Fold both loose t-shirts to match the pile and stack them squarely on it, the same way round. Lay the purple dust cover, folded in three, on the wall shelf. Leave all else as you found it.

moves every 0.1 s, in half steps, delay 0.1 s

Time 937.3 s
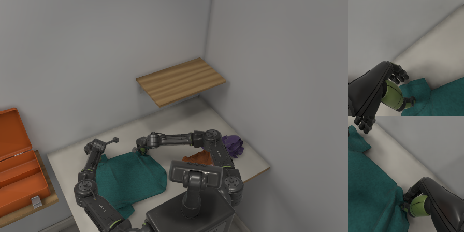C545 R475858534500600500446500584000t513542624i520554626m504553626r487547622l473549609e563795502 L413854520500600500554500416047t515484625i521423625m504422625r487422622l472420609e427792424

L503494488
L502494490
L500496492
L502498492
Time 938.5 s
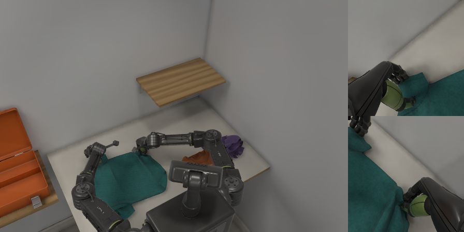C545 R475858534500600500446500584000t513542624i520554626m504553626r487547622l473549609e563795502 L413857518500600500554500416047t515484625i521423625m504422625r487422622l472420609e425794422

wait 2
L502500499
L502504499
L500506498
L500504498
L500504498
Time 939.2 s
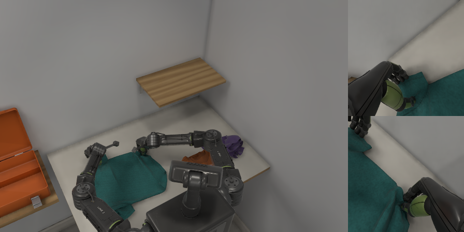C545 R475858534500600500446500584000t513542624i520554626m504553626r487547622l473549609e563795502 L413858518500600500554500416047t515484625i521423625m504422625r487422622l472420609e426794422

L500504498
L500506498
Lt500499500r500504500l500504500
Lt500491499i500503500m500502500r500506500l500505500
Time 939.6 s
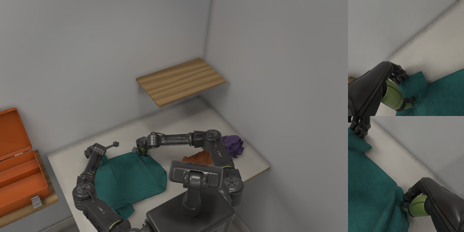C545 R475858534500600500446500584000t513542624i520554626m504553626r487547622l473549609e563795502 L413859518500600500554500416047t515484625i521423625m504423625r487422622l472420609e426795422

L500506498t501484497i500507499m500504499
Lt501479496i500510499m500505499
Lt502482496i500509499m500506499r500503500l500503500
Lt501489498i500507499m500505500r500504500l500504500
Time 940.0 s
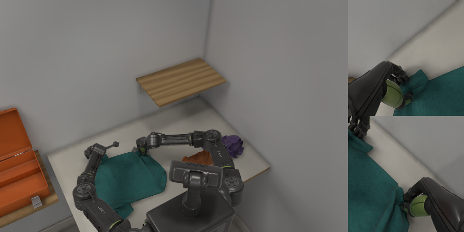C545 R475858534500600500446500584000t513542624i520554626m504553626r487547622l473549609e563795502 L413859518500600500554500416025t516468622i521430624m504427624r488428622l472425609e426795422

L501506496t500498500i500504500m500504500r500505500l500506500
Lt499503502i500501501r500505500l500505500
Lt499506502i500499501m500501501r500504500l500504500
Lt499506502m500501501r500503500l500503500
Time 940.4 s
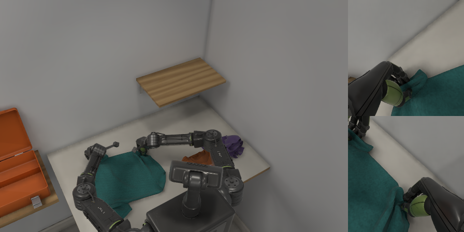C545 R475858534500600500446500584000t513542624i520554626m504553626r487547622l473549609e563795502 L413859518500600501553501416017t516465622i521435624m504431624r487434622l472432609e426795422

Lr500503500l500503500
Lt499505502i500498501m500500501r500500499l501500500
Lt499507502i500496501m500498501r500496500l500496500
L501508496t499509502i500495501r500494500l500493500
L501508496t500509501m500497501r500495500
